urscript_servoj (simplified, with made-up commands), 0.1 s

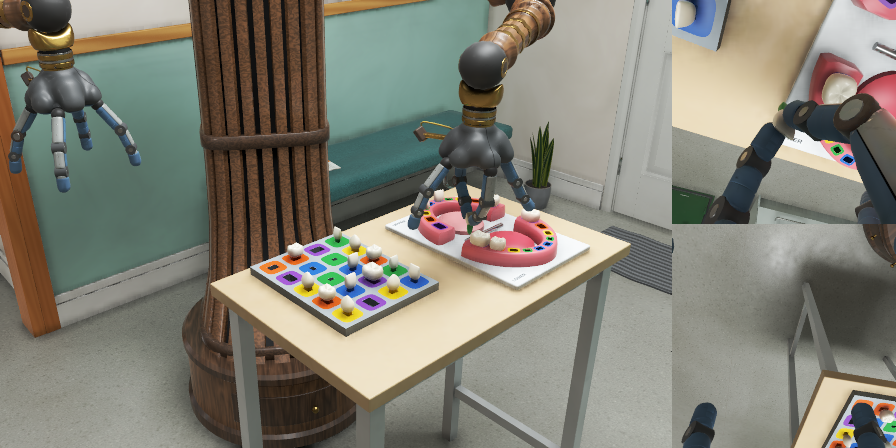R joints 74 77 -91 121 78 -96 -43, 556 -377 231, 0 0 -100, 0 100 0, 195, tips 0 -110 179, 109 0 179, 0 109 179, -109 0 179. L joints 56 77 -98 92 76 -82 47, 706 359 131, 0 -1 -100, -99 -17 0, 6, tips 0 13 178, 116 0 176, 0 -13 178, -124 0 174. Torso joints 409. Base. Camera 1859 -44 689, -89 11 -43, 13 99 -2
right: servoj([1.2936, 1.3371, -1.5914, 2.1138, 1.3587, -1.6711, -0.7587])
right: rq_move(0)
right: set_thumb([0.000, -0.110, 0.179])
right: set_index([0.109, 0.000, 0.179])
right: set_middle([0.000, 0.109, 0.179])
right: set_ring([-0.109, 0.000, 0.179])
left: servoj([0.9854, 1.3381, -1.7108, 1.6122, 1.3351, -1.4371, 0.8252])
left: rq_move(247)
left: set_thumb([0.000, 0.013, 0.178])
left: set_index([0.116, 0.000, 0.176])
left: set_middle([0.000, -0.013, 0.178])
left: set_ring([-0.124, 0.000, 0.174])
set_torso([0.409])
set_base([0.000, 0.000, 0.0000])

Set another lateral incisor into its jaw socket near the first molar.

right: servoj([1.2928, 1.3367, -1.5929, 2.1132, 1.3570, -1.6708, -0.7586])
left: servoj([1.0380, 1.3507, -1.7195, 1.5722, 1.3455, -1.4231, 0.6735])
left: rq_move(255)
left: set_thumb([0.000, 0.003, 0.172])
left: set_middle([0.000, 0.000, 0.170])
left: set_ring([-0.129, 0.000, 0.171])
set_base([0.000, 0.000, 0.0002])
